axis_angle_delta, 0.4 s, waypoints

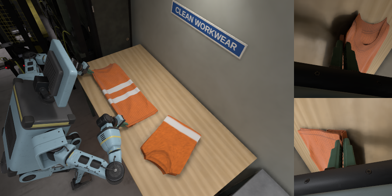R 501 -218 31, 64 -1 -77, -77 1 -64, 4. L 497 400 30, 64 0 -77, 77 0 64, 4. Base. Camera 264 -805 1104, 36 52 -78, 84 -54 3

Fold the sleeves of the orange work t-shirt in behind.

right position: 0.0 0.0 0.0; rotation: -0.07 0.96 -0.27 0.1; gripper: 2.6
left position: 0.0 0.0 0.0; rotation: -0.42 0.91 0.01 0.5; gripper: 2.6
base: 0.0 0.0 0.0
